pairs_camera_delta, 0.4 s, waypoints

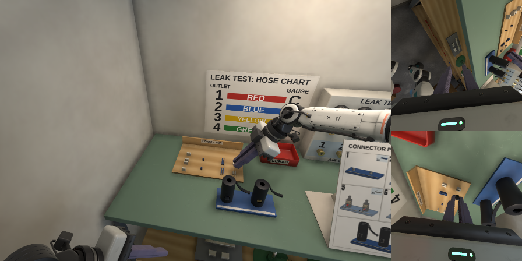R 155 120 678, -50 64 59, -7 65 -76, 11. L -91 315 435, 53 45 72, 32 -89 33, 35. Base. Camera 552, 0 -83 -56

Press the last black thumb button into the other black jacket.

R: position x=+6 y=-24 z=-45 rotation rx=+13.8 ry=-5.7 rz=-20.4 grip=-3 | L: position x=+0 y=+0 z=+0 | base forward=+0 left=+0 turn_left=+0.0
